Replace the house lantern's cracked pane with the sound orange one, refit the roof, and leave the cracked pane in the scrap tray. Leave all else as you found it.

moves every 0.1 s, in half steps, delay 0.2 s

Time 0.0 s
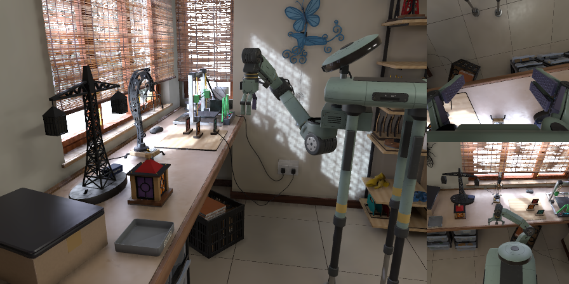C517 R539578622500600500461499408120e585561686

hold
R500496500
R500484500e500484500
R500468500e500466500
R500452500e500454500
R500444500e499450496
R500448500e500452498
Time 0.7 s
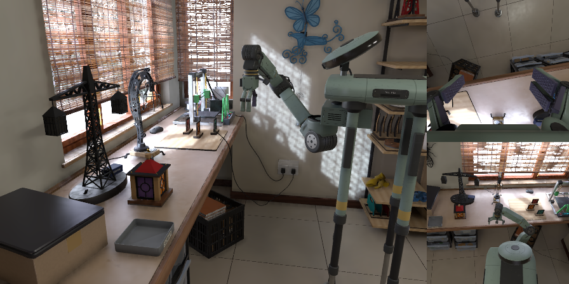C517 R538574622500600500461500408120e585558686

R500452500e500454500
R500456500e500456500
R500456500e500456500
R500456500e500456500
R500458500e500456500
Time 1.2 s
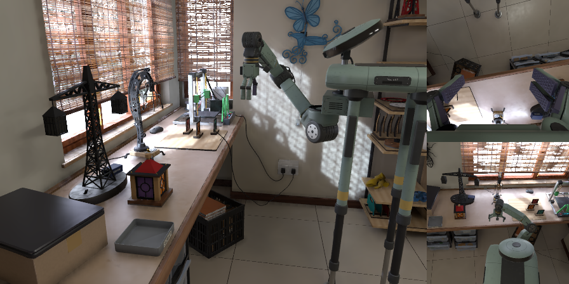C517 R538561622500600500461500408120e585546686

R500464500e500460502
R500478500e501470506
hold
R500500500
hold
